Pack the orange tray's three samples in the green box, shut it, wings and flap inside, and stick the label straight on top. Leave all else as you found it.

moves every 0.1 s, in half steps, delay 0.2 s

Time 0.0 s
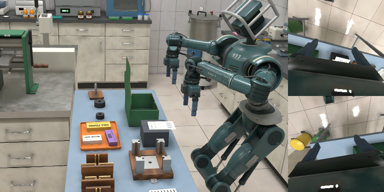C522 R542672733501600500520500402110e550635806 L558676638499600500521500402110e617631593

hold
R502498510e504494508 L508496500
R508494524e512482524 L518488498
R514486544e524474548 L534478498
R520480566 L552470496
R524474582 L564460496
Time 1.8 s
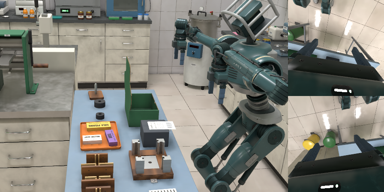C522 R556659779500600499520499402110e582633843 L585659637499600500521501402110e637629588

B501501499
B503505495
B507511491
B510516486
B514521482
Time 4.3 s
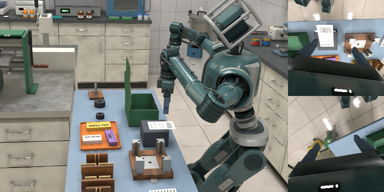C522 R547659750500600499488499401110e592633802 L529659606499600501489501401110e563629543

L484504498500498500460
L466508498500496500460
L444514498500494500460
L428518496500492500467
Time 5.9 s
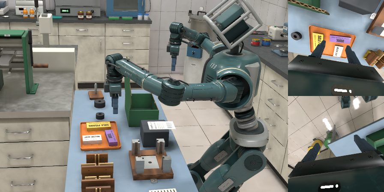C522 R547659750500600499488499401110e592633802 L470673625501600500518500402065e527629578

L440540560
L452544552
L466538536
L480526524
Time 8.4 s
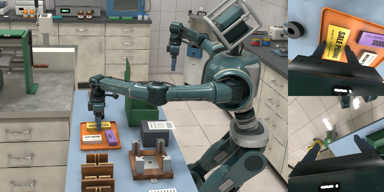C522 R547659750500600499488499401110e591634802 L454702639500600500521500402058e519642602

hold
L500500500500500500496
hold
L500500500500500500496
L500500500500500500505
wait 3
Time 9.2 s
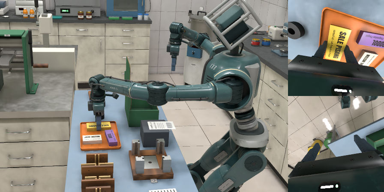C522 R547659750500600499488499401110e591634802 L454702639500600500521500402054e519642602

hold
L500484500
L500466498500502500500
L502444496500508500500
L506428492500516500500
L512416484500526500500
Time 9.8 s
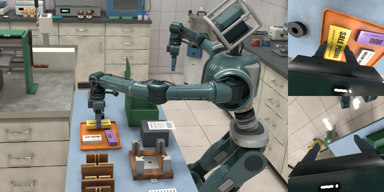C522 R547659750500600499488499401110e591634802 L454695639500600500518500402054e519639601

L520410476500534500500
L528412466500536498500e516456458
L538414462502536498500e520456448
L548416458500536500500
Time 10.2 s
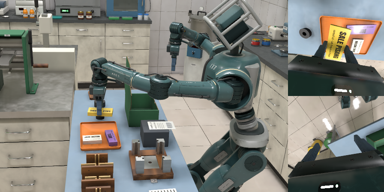C522 R547659750500600499488499401110e591634802 L458677634500600500495500400054e521630594

L558418458500536500500
L568424462500536498500
L574430468500534498500e538466440
L582436476500534500500e546450442
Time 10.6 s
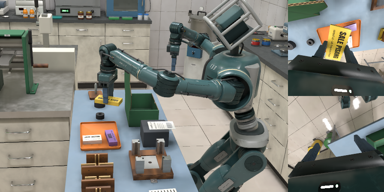C522 R547659750500600499488499401110e591634802 L470659625500600500469500405054e527623581

L590444486500534500500e550450448
L596454502500536498500e548456458
L596466518500536498500e536468470
L592482538500536498500e520482484
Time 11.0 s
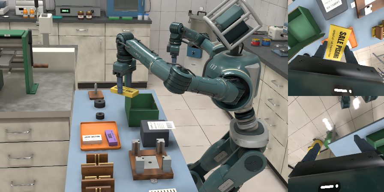C522 R547659750500600499488499401110e591634802 L489647622499600500445500416054e538613569

L586500554500536498500e504492500
L570518570500536500500e488496518
L554532584500536500500e476496536
L536546590500534498500e464500550
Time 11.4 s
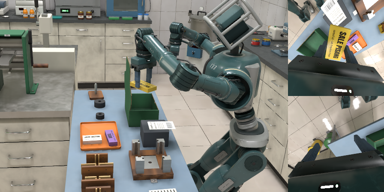C522 R547659750500600499488499401110e591634802 L507646633499600500425499434054e540611568

L520554590500532498500e460506558
L506560590500530500500
L494562588500530500500
L484564586502530500500
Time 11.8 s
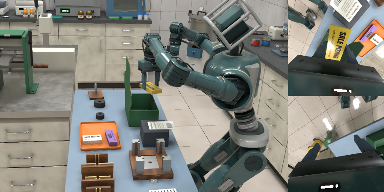C522 R547659750500600499488499401110e591634802 L513657653500600499411500455054e531612581

L476564580502530500500
L472562572502528500500e472526568
L472554564500526500500
L476540546500518502500
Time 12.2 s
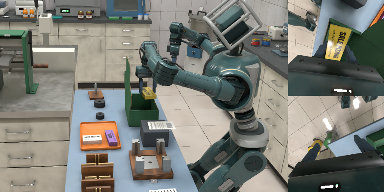C522 R547659750500600499488499401110e591634802 L508671670501600500403501476054e523617597

L482526530502512502500
L490512514502506500500
hold
hold
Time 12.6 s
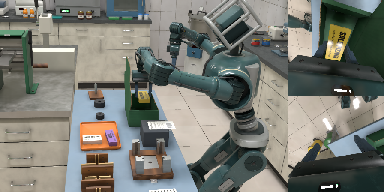C522 R547659750500600499488499401110e591634802 L505677677500600500401500486054e521621604

hold
L500512500
L500526500
L500544502
L498558502
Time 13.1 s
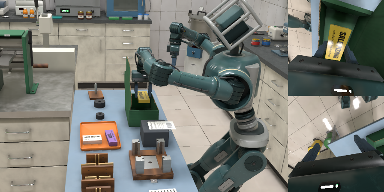C522 R547659750500600499488499401110e591634802 L505679677500600500401500486054e521622604

L500566500
L500564500e496524502
L498552500500500502500
L500540500
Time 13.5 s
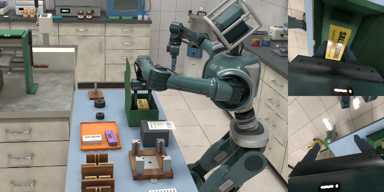C522 R547659750500600499488499401110e591634802 L505692677500600500401500486054e520629604

L500530500
L500524500
hold
L500502500500500500512
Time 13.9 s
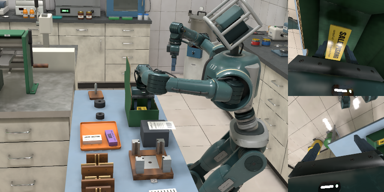C522 R547659750500600499488499401110e591634802 L505700677500600500401500486054e519632605

hold
L500500500
hold
hold
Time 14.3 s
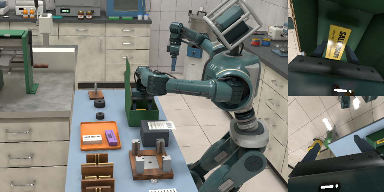C522 R547659750500600499488499401110e591634802 L505701677500600500401500486066e519632605

hold
L500482500
L500462500
L502438498500502500500
L504420492500504500500
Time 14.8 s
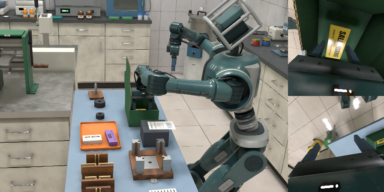C522 R547659750500600499488499401110e591634802 L505697678500600500401500486066e519631605

L510414474500514500500e512454472
L518422454500524498496e516460452
L524440430500530498500e522472430
L528458410500532500500
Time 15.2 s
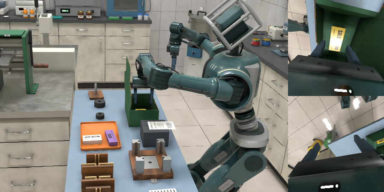C522 R547659750500600499488499401110e591634802 L507680672500600500400500496065e522622598

L526472400500534500500
L522478398500534498500
L514484394498534498500
L504486392498536500500e552512412
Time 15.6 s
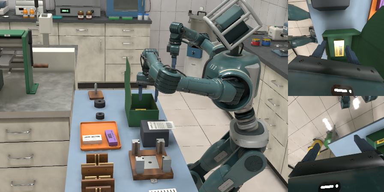C522 R547659750500600499488499401110e591634802 L512673652500600501402500520062e529621578

L492492396500536500500e554514422
L478494400500538498500e552516432
L462496408500538498500e542514452
L448498418500538500500
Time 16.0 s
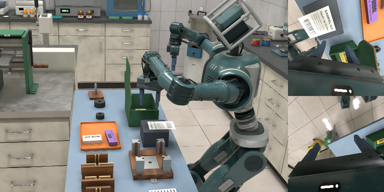C522 R547659750500600499488499401110e591634802 L511670629500600501411500546062e541625561

L432502432500538500500
L418504444500538500500
L406506458500538500500
L400506470500536500500
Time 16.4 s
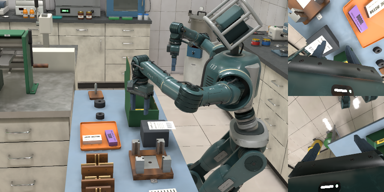C522 R547659750500600499488499401110e591634802 L496671614500600501428500569062e544628557

L396512482500536500500e458498546
L394516490500538502500e454496556
L396524496500538502500
L398534498500538502500
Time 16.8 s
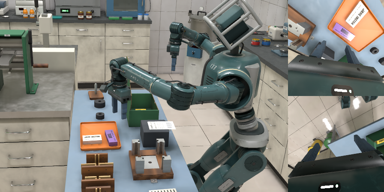C522 R547659750500600499488499401110e591634802 L475673608501600500449500586062e536628566

L410544500500534502500
L426550502500530504500
L446544502500524504500
L464530502500516502500
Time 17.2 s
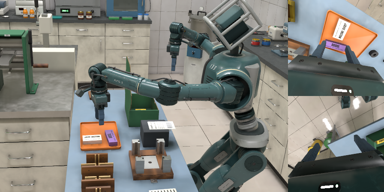C522 R547659750500600499488499401110e591634802 L456682607501600500472500596062e526632581

L482514504500508502500
hold
hold
hold
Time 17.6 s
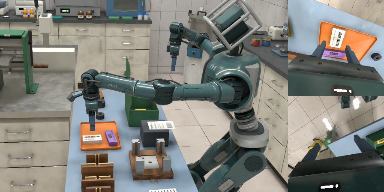C522 R547659750500600499488499401110e591634802 L451686607500600500479500598062e523634586

hold
hold
L500500502
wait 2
L500514502
L502530502
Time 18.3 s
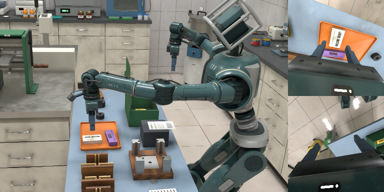C522 R547659750500600499488499401110e591634802 L451686607500600500479500598062e523634586

L502542500
L502546498
L502544500e498516498
L500540500e500512500
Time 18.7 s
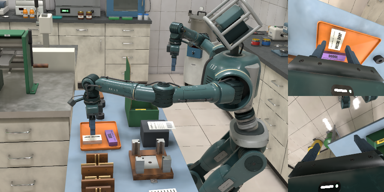C522 R547659750500600499488499401110e591634802 L452694608500600500479500598062e523638585

L500536500e500514500
L500530500e500512500
L500516500
L500504500
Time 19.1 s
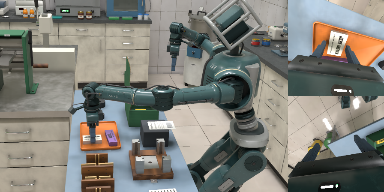C522 R547659750500600499488499401110e591634802 L452702608500600500479500598062e523641585

hold
hold
L500500500500500500496
hold
L500498500500500500496
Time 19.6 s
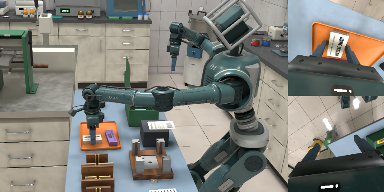C522 R547659750500600499488499401110e591634802 L452702608500600500479500598062e523641585

L500498500500500500496
L500500500500500500496
L500500500500500500496
L500500500500500500496
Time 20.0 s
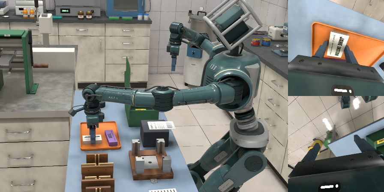C522 R547659750500600499488499401110e591634802 L452702608500600500479500598052e523641585

L500500500500500500496
hold
L500500500500500500496
L500500500500500500505
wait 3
L500482500
L502462500500498500500
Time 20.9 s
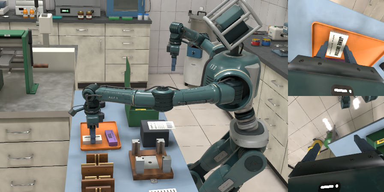C522 R547659750500600499488499401110e591634802 L452702608500600500479500598049e523641585

L510440498500492500500
L522428498500486500500
L544420498500476500500
L566424498500468498500
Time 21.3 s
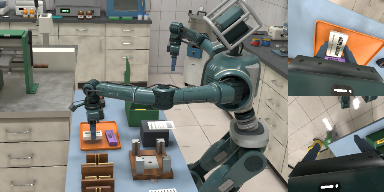C522 R547659750500600499488499401110e591634802 L453693607500600500475500597049e525636582

L584432500500464498500e546466430
L594444506500462498500
L600456514500462498500
L602464520498462498500
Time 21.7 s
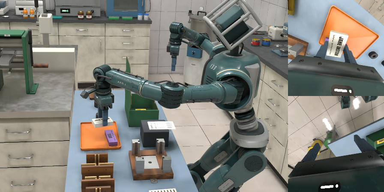C522 R547659750500600499488499401110e591634802 L468677608499600500453499588049e534629568

L602472528498462498500
L600478538500462498500e528486474
L592482550500462498500
L584486560500460498500
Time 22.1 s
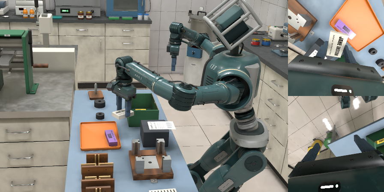C522 R547659750500600499488499401110e591634802 L490670613499600500430500572049e542627559

L572492572500460498500
L560496584500462498500
L544502598500462498500
L528506606500462500500e452474570
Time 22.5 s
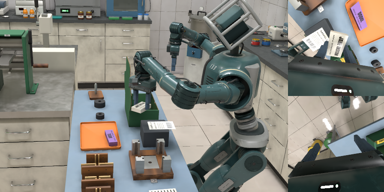C522 R547659750500600499488499401110e591634802 L507667627499600500413500549049e540624562

L510508608500462500500e450474584
L494512608500462500500e452482590
L484520608502462500500e456492596
L478524604502462502500e464498594
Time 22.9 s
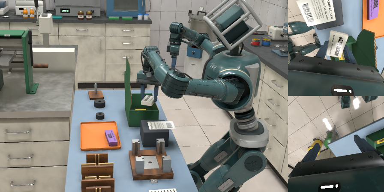C522 R547659750500600499488499401110e591634802 L511668649500600499403500523049e529619580

L474530594500464502500e470504590
L476532582500468502500e478508580
L482528560502476500500e486510558
L488518540502484500500
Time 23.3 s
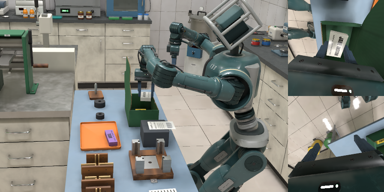C522 R547659750500600499488499401110e591634802 L507674670500600499400500496049e522619599

L492508518
hold
hold
hold
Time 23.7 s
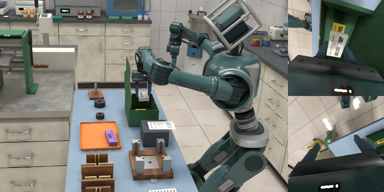C522 R547659750500600499488499401110e591634802 L505677678500600500401500486049e521620604

L500500500
hold
L500508500
L500522498
L498540496
L498558498
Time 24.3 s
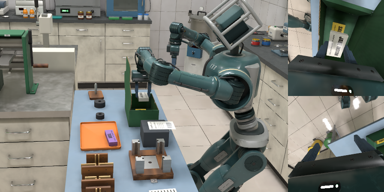C522 R547659750500600499488499401110e591634802 L505678678500600500401500486049e521622604

L498562500
L500556500
L500542500
L500532500e498510504
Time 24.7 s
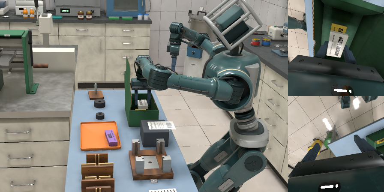C522 R547659750500600499488499401110e591634802 L504690677500600500401500486049e520628604

L500522500
hold
L500502500500500500512
hold
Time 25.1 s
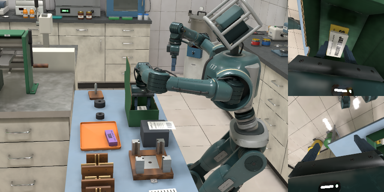C522 R547659750500600499488499401110e591634802 L505697677500600500401500486049e519630604

hold
hold
hold
hold
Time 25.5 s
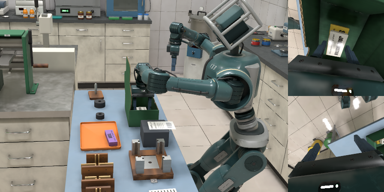C522 R547659750500600499488499401110e591634802 L505697677500600500401500486061e519630604

L500482500
L500462498
L502436494
L506422486500498500500
L514424458500496500500e516456458
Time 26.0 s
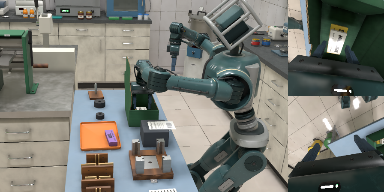C522 R547659750500600499488499401110e591634802 L505689677500600500401500486061e520627604

L524438428500494500496
L526452408500494500500
L524466400500496500496
L518480396498496500496
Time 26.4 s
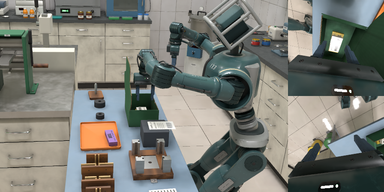C522 R547659750500600499488499401110e591634802 L509675663500600501402500482057e525619590

L510484394498496498496e548502406
L496490394500496498495e552508412
L482494394e552514422
L462498402500496500500
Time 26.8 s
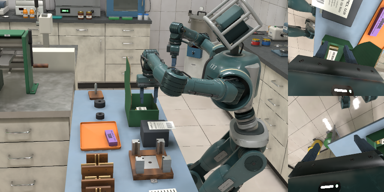C522 R547659750500600499488499401110e591634802 L511671641500600501402500479048e535620570

L442500414
L424506428498496498500
L412512444498496498500
L404524458500496500500
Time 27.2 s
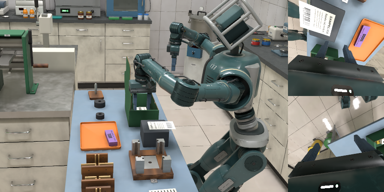C522 R547659750500600499488499401110e591634802 L499671622500600501403500477048e542624560

L404536470500496502500e474506528
L414546480500496502500
L426546488
L446540494
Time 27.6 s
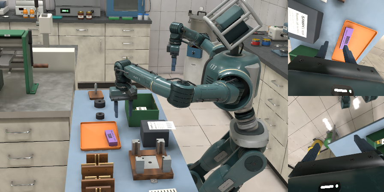C522 R547659750500600499488499401110e591634802 L480678614501600500403501474048e537626565

L464528498498498502500
L482514500
hold
hold
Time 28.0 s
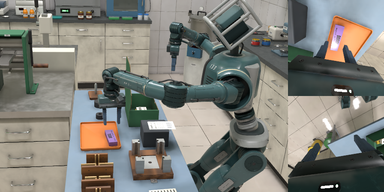C522 R547659750500600499488499401110e591634802 L471685613500600500404500473048e533629570

hold
L500514502
L500530504
L498542506
L498546506
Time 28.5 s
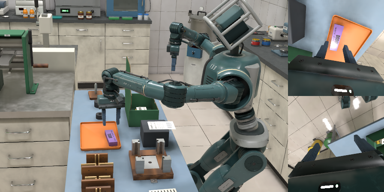C522 R547659750500600499488499401110e591634802 L471687613500600500404500473048e532631570

L500546504
L500542502
L500536500
L500528500
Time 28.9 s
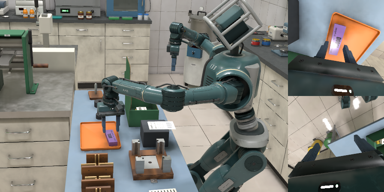C522 R547659750500600499488499401110e591634802 L471696614500600500404500473048e532635570

L500516500
hold
hold
L500500500500500500496
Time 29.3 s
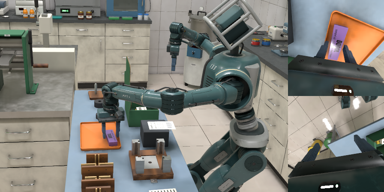C522 R547659750500600499488499401110e591634802 L471701614500600500404500473048e531637570

hold
L500500500500500500496
L500500500500500500496
L500500500500500500496
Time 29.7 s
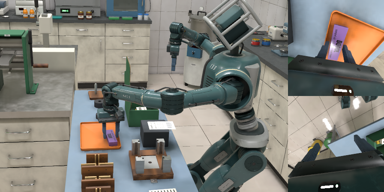C522 R547659750500600499488499401110e591634802 L471701614500600500404500473042e531637570

L500500500500500500496
L500500500500500500496
L500500500500500500496
hold
